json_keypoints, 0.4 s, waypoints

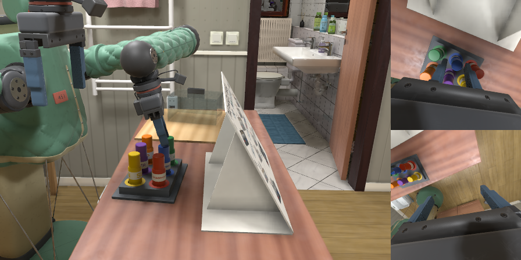R 557 -685 318, 0 0 -100, 0 -100 0, 110. L 642 -377 127, 26 7 -96, 26 -97 0, 40. Camera 882 -1206 453, -18 93 -34, 98 19 1
{"right": {"points": [556.7, -684.8, 438.2, 556.5, -619.6, 318.3, 556.5, -749.6, 318.1]}, "left": {"points": [610.7, -385.8, 242.6, 650.0, -406.3, 127.1, 634.5, -348.4, 127.1]}}

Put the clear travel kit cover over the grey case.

{"right": {"points": [557.4, -684.8, 437.6, 558.0, -619.6, 317.7, 556.3, -749.6, 317.4]}, "left": {"points": [607.3, -311.2, 262.4, 647.7, -332.0, 147.3, 632.0, -273.3, 147.2]}}
